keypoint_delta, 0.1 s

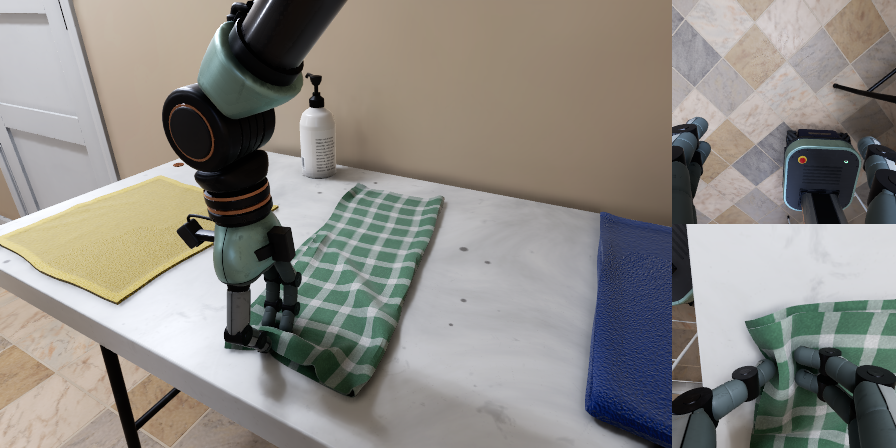R -78 324 359, 9 100 0, 34 -3 94, 16, tips 0 -16 142, 12 17 143, -12 17 144. L -825 287 530, 0 100 0, 97 0 25, 126, tips 0 75 145, 12 -74 147, -12 -74 147. Camera 1078, -1 47 88, 100 2 0

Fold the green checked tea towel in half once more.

R503502501504500506501500496t500503500i500497501m500497500 L501500501499500499499499499
